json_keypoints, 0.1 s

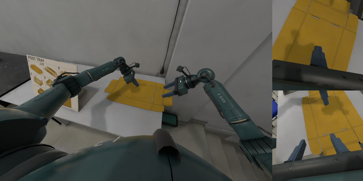R 514 -56 137, 4 70 -71, 100 -9 -3, 70. L 594 136 75, 8 -53 -84, -99 -13 -2, 0. Base. Camera 107 20 535, 67 17 -72, 25 -97 0
{"right": {"points": [508.3, -140.9, 222.5, 468.8, -52.3, 138.7, 558.4, -60.7, 136.0]}, "left": {"points": [584.0, 199.2, 175.9, 583.7, 134.5, 74.4, 603.5, 137.0, 74.7]}, "base": [0.0, 0.0, 0.000]}

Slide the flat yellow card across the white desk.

{"right": {"points": [518.7, -125.1, 215.0, 477.4, -37.2, 131.3, 567.0, -44.5, 127.9]}, "left": {"points": [595.1, 191.8, 163.9, 587.3, 135.3, 57.8, 607.3, 136.1, 57.8]}, "base": [-0.1, -0.2, 0.000]}
